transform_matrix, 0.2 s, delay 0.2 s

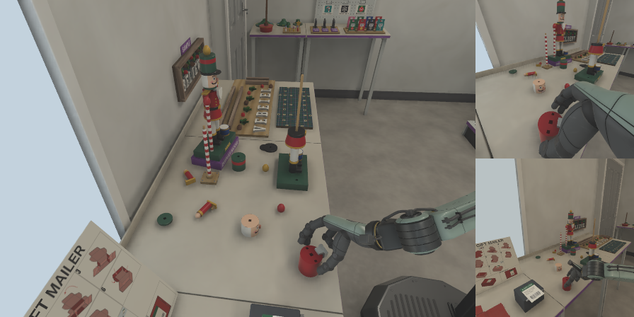R 574 154 59, 50 26 -83, 46 -89 0, 73, tips 20 10 149, 31 103 150, 8 103 150, -13 48 80. Base. Camera 654 651 739, 18 -77 -61, -98 -20 -3
matrix: 0.736 0.459 0.498 0.574 0.380 -0.889 0.258 0.154 0.561 0.000 -0.828 0.059; gripper: 0.073; thumb: 0.020 0.010 0.149; index: 0.031 0.103 0.150; middle: 0.008 0.103 0.150; ring: -0.013 0.048 0.080
base: 0.000 0.000 0.000

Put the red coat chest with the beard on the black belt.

matrix: 0.736 0.459 0.498 0.578 0.380 -0.888 0.257 0.157 0.560 0.000 -0.828 0.052; gripper: 0.074; middle: 0.008 0.102 0.150; ring: -0.013 0.049 0.080
